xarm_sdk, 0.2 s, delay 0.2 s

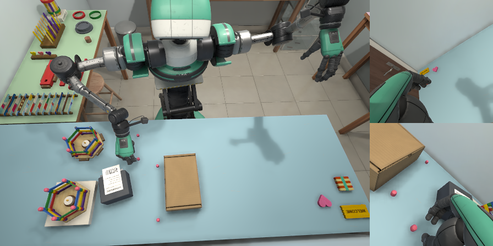R 449 -301 64, -1 0 -100, 100 -7 -1, 24, tips 15 27 124, 23 66 125, 6 66 126, -10 40 66, -22 39 60. L 360 458 400, 1 0 -100, -100 0 -1, 96, tips 15 12 123, 21 -106 124, 4 -106 125, -13 -107 122, -28 -104 102. Base. Camera 780 -130 912, -47 11 -88, 20 98 1
right.set_servo_cartesian([448.7, -300.7, 63.8, -179.7, 0.1, 85.8])
right.set_gripper_position(212)
right.move_thumb(14.8, 27.3, 124.3)
right.move_index(23.3, 66.3, 125.1)
right.move_middle(6.1, 66.2, 125.6)
right.move_ring(-10.0, 40.4, 66.3)
right.move_little(-21.5, 38.7, 59.7)
left.set_servo_cartesian([359.9, 458.0, 399.7, -179.4, -0.1, -90.0])
left.set_gripper_position(850)
left.move_thumb(15.1, 12.0, 123.1)
left.move_index(21.1, -105.7, 124.2)
left.move_middle(4.0, -106.2, 125.3)
left.move_ring(-12.5, -106.9, 121.6)
left.move_little(-28.1, -104.4, 102.2)
base.move(0.0, 0.0, 0.0)

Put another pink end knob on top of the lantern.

right.set_servo_cartesian([452.0, -287.1, 39.9, -179.6, 0.1, 86.4])
right.set_gripper_position(210)
right.move_thumb(14.9, 26.9, 124.3)
right.move_index(23.5, 66.6, 125.5)
right.move_ring(-10.1, 40.5, 65.7)
right.move_little(-21.3, 38.6, 59.7)
left.set_servo_cartesian([359.5, 457.9, 399.7, -179.4, -0.1, -90.0])
base.move(-0.1, 0.1, 0.0)
